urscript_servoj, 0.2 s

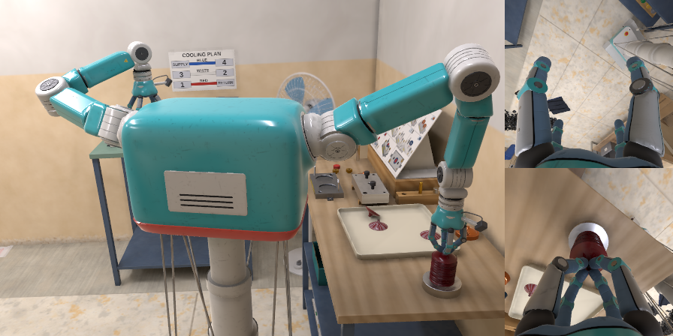R joints 24 126 -92 127 89 -20 -83, 103 -571 123, 0 0 -100, 0 100 0, 6, tips 0 -10 122, 10 0 121, 0 9 121, -10 0 121. L joints 67 83 -37 116 -73 109 -37, 368 356 398, 0 0 -100, 0 -100 0, 126, tips 0 73 123, 73 0 123, 0 -73 123, -73 0 123. Torso joints 584. Base. Camera -1036 -324 796, 91 21 -37, 21 -98 -5
servoj([0.4120, 2.1963, -1.6133, 2.2195, 1.5490, -0.3534, -1.4463]) # right
rq_move(243) # right
set_thumb([0.000, -0.010, 0.122]) # right
set_index([0.010, 0.000, 0.121]) # right
set_middle([0.000, 0.009, 0.121]) # right
set_ring([-0.010, 0.000, 0.121]) # right
servoj([1.1650, 1.4445, -0.6539, 2.0246, -1.2687, 1.8976, -0.6496]) # left
rq_move(0) # left
set_thumb([0.000, 0.073, 0.123]) # left
set_index([0.073, 0.000, 0.123]) # left
set_middle([0.000, -0.073, 0.123]) # left
set_ring([-0.073, 0.000, 0.123]) # left
set_torso([0.584])
set_base([0.000, 0.000, 0.0000])

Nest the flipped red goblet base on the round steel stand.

servoj([0.4105, 2.1945, -1.6145, 2.2182, 1.5440, -0.3509, -1.4427]) # right
rq_move(236) # right
set_thumb([0.000, -0.012, 0.122]) # right
set_index([0.011, 0.000, 0.121]) # right
set_middle([0.000, 0.010, 0.120]) # right
set_ring([-0.012, 0.000, 0.121]) # right
set_base([0.000, 0.000, 0.0003])
